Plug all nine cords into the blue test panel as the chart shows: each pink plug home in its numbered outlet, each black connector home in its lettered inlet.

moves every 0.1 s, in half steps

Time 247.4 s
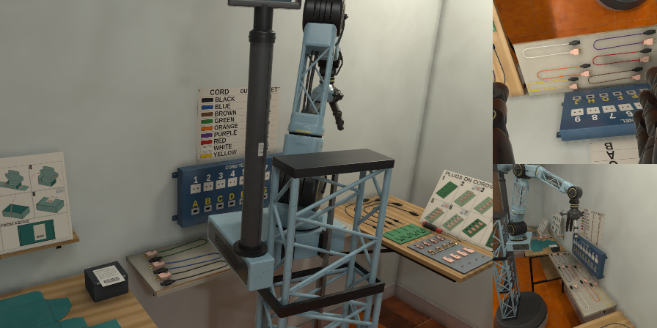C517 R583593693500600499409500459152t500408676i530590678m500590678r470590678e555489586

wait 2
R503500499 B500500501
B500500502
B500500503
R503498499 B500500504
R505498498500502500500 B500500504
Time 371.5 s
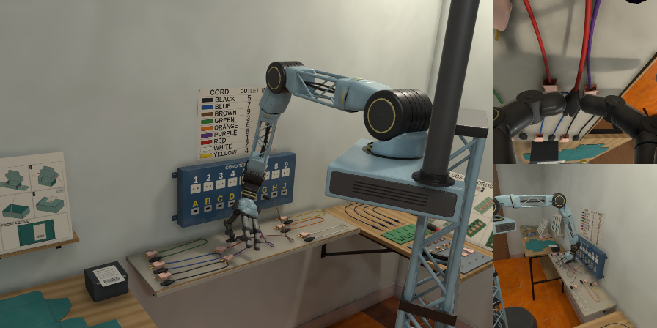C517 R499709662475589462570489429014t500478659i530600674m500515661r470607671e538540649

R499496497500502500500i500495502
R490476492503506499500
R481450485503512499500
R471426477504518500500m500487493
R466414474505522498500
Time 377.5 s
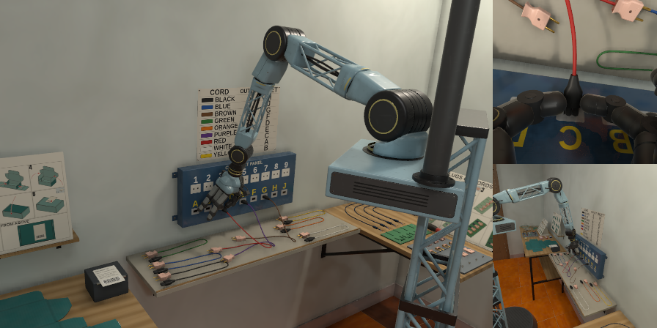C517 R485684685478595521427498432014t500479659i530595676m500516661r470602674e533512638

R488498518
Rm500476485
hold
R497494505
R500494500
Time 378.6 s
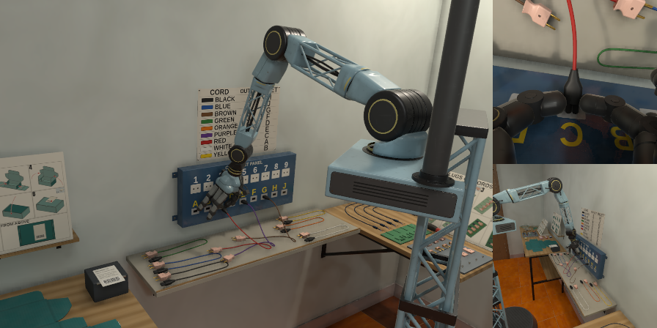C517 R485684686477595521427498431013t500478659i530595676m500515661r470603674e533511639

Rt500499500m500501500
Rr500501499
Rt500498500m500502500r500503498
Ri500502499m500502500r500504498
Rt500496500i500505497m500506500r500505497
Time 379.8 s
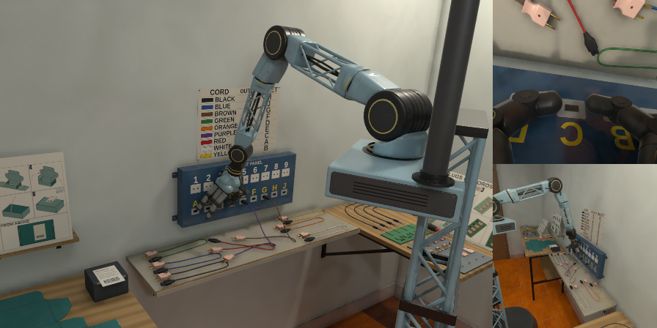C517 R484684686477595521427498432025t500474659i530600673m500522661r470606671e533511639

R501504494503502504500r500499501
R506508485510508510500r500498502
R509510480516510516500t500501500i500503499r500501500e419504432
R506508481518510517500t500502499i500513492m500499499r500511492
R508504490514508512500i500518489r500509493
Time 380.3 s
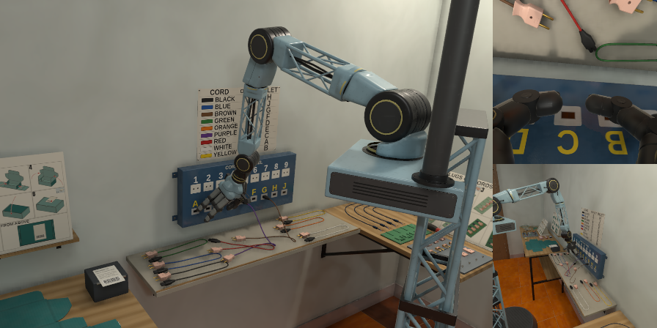C517 R486686682469589532423496436024t500475659i530607670m500522660r470609670e521513628

R504502497t500502499i500516489r500514489
Ri500512491r500512491
Ri500506495r500510492
Rt500503499i500506494m500497500r500510491
Rt500505500m500495500
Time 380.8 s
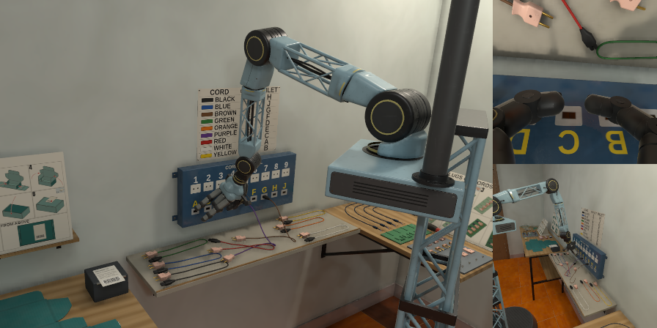C517 R486686682468588534422496437020t500477658i530623659m500520660r470622659e517513625

Rr500504496
Rt500504500m500495500
Rt500504500m500495500
Rm500495500
Rt500504500m500495500
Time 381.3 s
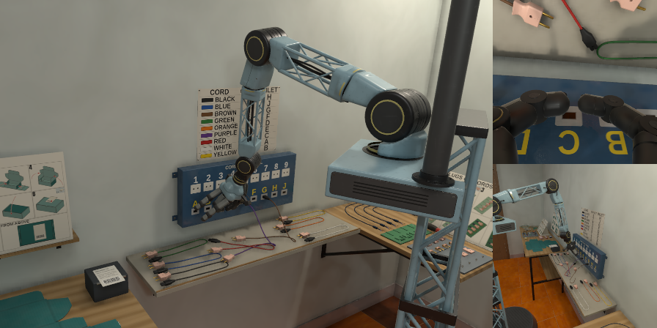C517 R486686682468588534422496437007t500482658i530624657m500513660r470624657e517514625

Rt500504499m500495500
Rt500504499m500495500
Rt500505499m500496500
Rt500504500
Rt500504500
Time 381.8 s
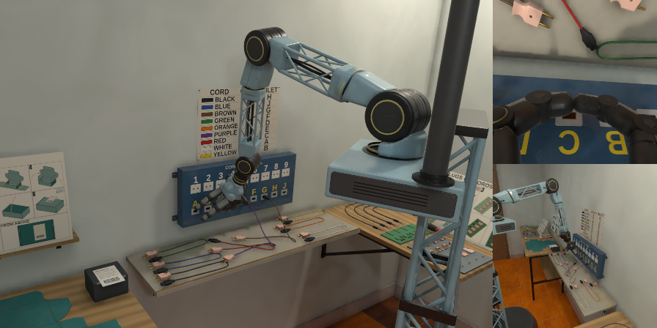C517 R486686682468588534422496437000t500488658i530624657m500508661r470624657e517514625

Rt500499500
Rt500501499i500498502m500496498r500497503
R500498500i500496503m500495498r500495504
R500496500i500495504r500494505
R500496500t500502499i500495504r500493506
R498498504i500496503m500497498r500495504
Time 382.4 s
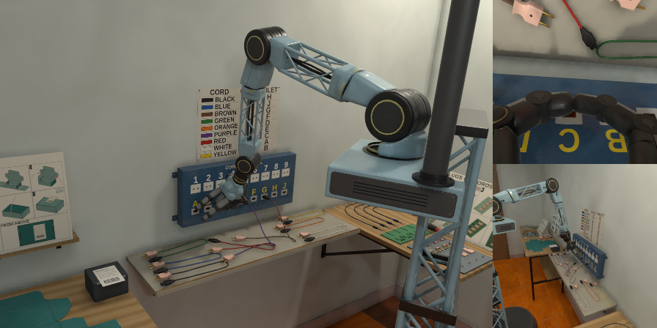C517 R486685683468588534422496437000t500487658i530619661m500507660r470618662e517513625

R496498507i500496503r500494505
R495500509i500496503r500494504
R494500511
R492500510i500497502r500497502
R494498506i500497502
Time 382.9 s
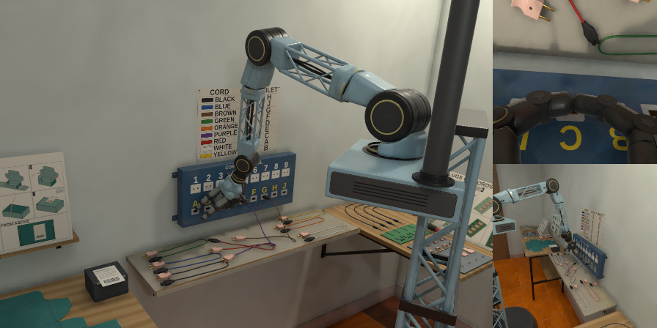C517 R484685685468588534422496437000t500487658i530614664m500507660r470611667e518514626

R496500503t500501499i500498502
R501500498m500498498
R503500495500502500500i500498502
R504500493i500497502
hold
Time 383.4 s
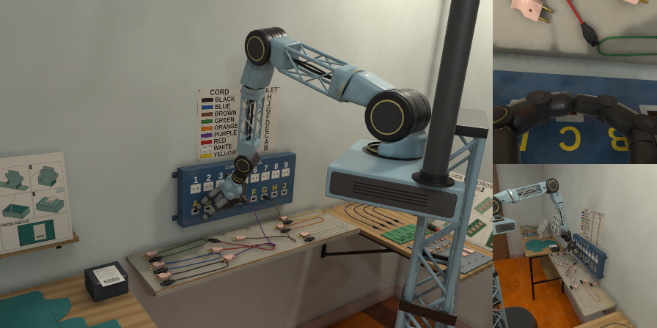C517 R485685684468588534422496437000t500487658i530611667m500507660r470611668e518513626

hold
hold
R500496496501486503500
R501494489499472506500t500500499i500503498m500500499r500503498
R503492486498466508500t500498500i500509494m500504500r500509493
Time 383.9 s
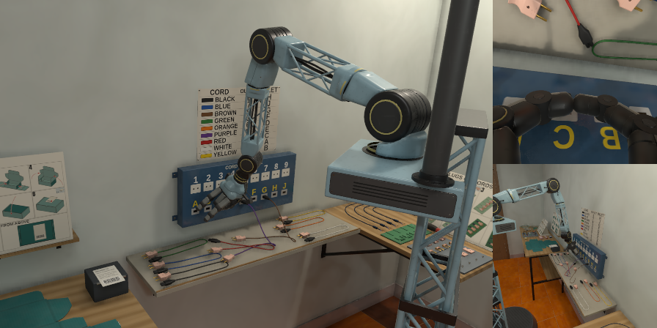C517 R485684683462587530431495428000t500487657i530612667m500508660r470612667e522513629

R502492488498464508500i500511492m500506500r500513490
R500492484498462508500i500511492r500511491
R500490484498462508500i500507494
R502490488495462509500
R501492487495462509500
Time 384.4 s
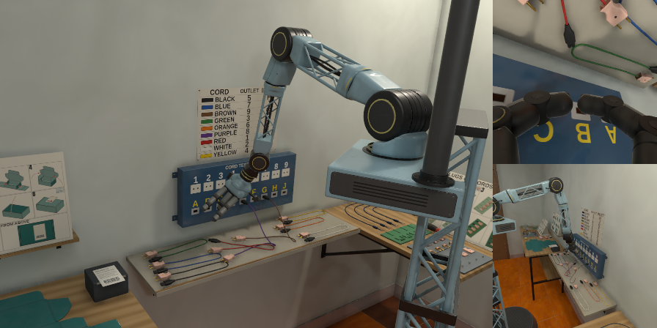C517 R485682678449585513460489409004t500485658i530624657m500513660r470624657e540512643

R502496488495464509500m500499500
R498500487495466509500e537518528
R499524490494470506500e504534514
R496554491495474504500
R499576497498484504500
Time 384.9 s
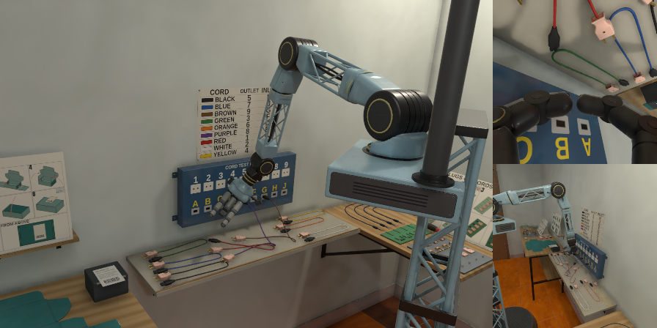C517 R484690675443582495487485402004t500485658i530625657m500512660r470624657e547520650

R502584501
R499586502
R495584504t500499500m500502500e496584511
R493570508t500495500m500505500e500572509
R493550512t500492500m500508500
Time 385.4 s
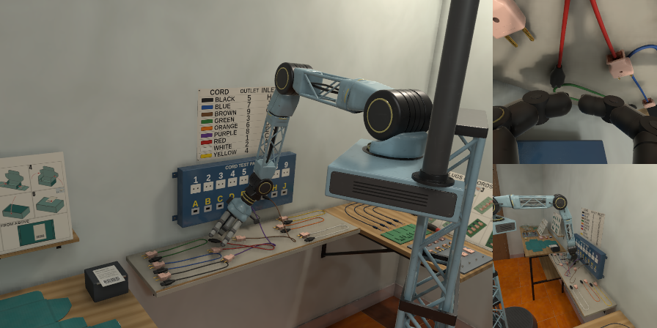C517 R483711676443582493488484402008t500483658i530625657m500515660r470624657e546542654

R495526509t500489500m500511500
hold
Rt500494500
hold
R500500500
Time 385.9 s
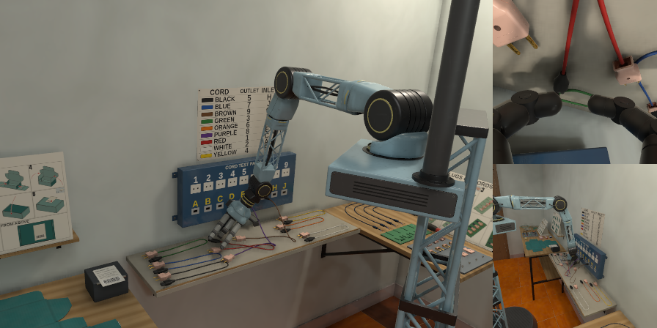C517 R483713677443582494488485402028t500474657i530625657m500524660r470624657e545546654

R494510503
R487522507
R486528508
R487530511
R491528511500500500500
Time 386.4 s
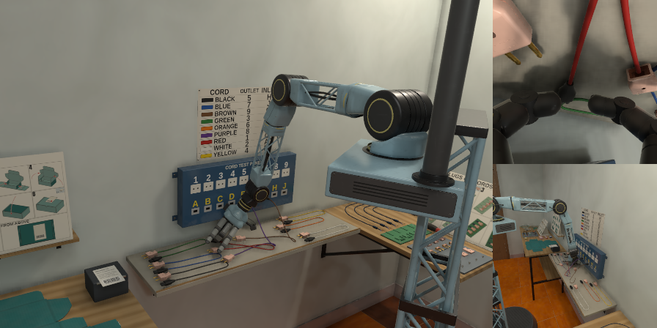C517 R480719679443582494488484402028t500473658i530625657m500525660r470624657e543552653

R495524509
R497514505
hold
Rt500499501
Rt500501501m500499500
Rt500505501m500496500
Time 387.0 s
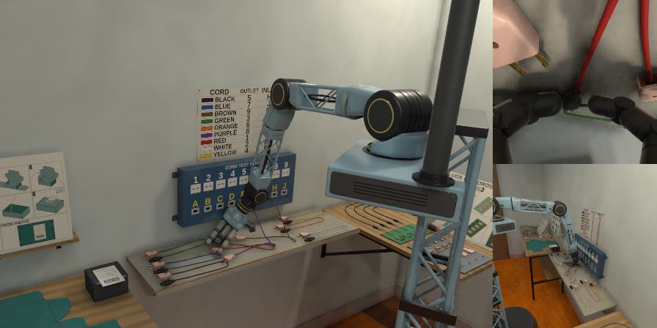C517 R479722680443582494488485402027t500474657i530625657m500524660r470624657e542556652

Rt500504501m500495500
Rt500504501m500495500
Rm500495500
Rt500502500m500495500
Rt500503500m500495500
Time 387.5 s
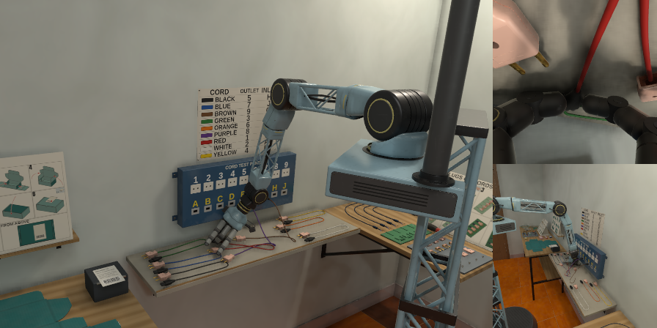C517 R479722680443582494488485402015t500479658i530625657m500517660r470624657e542556652

Rt500503500m500499500
Rt500502499i500498502m500494497r500498502
Rt500507496i500493506m500485492r500494505
Rt500512492m500478486r500493506
Ri500492506r500492506
